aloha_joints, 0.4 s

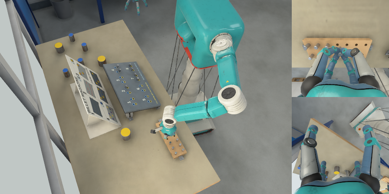R joints 58 101 -57 130 100 -81 -45, 322 -399 216, 0 0 -100, 0 100 0, 126, tips 0 -73 123, 72 0 123, 0 72 123, -72 0 123. L joints 71 92 -101 106 -87 55 -9, 370 492 72, 0 0 -100, 82 -57 0, 6, tips 0 8 123, 9 0 123, 0 -11 124, -10 0 123. Torso joints 512. Base. Camera 625 998 1303, -14 -52 -84, -97 26 0
[1.247, 1.600, -1.757, 1.844, -1.511, 0.958, -0.151, 0.05, 0.000, 0.008, 0.123, 0.009, 0.000, 0.123, 0.000, -0.011, 0.124, -0.010, 0.000, 0.123, 1.013, 1.757, -0.996, 2.266, 1.743, -1.406, -0.791, 1.00, 0.000, -0.073, 0.123, 0.072, 0.000, 0.123, 0.000, 0.072, 0.123, -0.072, 0.000, 0.123, 0.512, 0.000, 0.000, 0.000]

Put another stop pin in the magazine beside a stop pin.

[1.380, 1.493, -1.752, 1.986, -1.645, 1.003, 0.172, 0.00, 0.000, -0.008, 0.112, -0.013, 0.000, 0.107, 0.000, 0.015, 0.106, 0.013, 0.000, 0.107, 1.014, 1.757, -0.995, 2.264, 1.745, -1.407, -0.793, 1.00, 0.000, -0.073, 0.123, 0.072, 0.000, 0.123, 0.000, 0.072, 0.123, -0.072, 0.000, 0.123, 0.511, 0.000, 0.000, 0.000]
